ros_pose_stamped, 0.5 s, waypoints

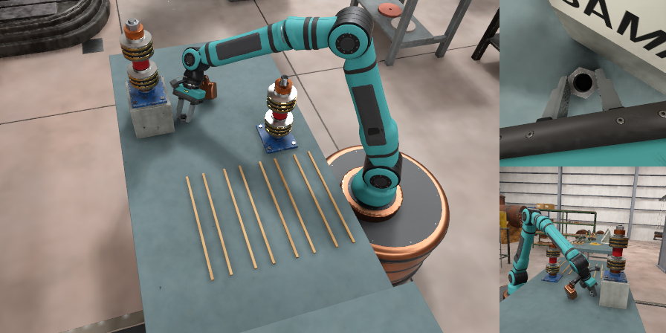R 760 -359 18, 37 34 -87, 68 -73 0, 36. Camera 890 746 1111, -22 -58 -79, -95 30 4
pose: {position: {x: 0.7604, y: -0.3592, z: 0.0180}, orientation: {x: -0.900, y: -0.352, z: -0.240, w: 0.094}}
gripper: {position: 0.0355}

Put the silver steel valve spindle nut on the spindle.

pose: {position: {x: 0.7523, y: -0.3546, z: 0.0672}, orientation: {x: -0.898, y: -0.358, z: -0.239, w: 0.097}}
gripper: {position: 0.0205}
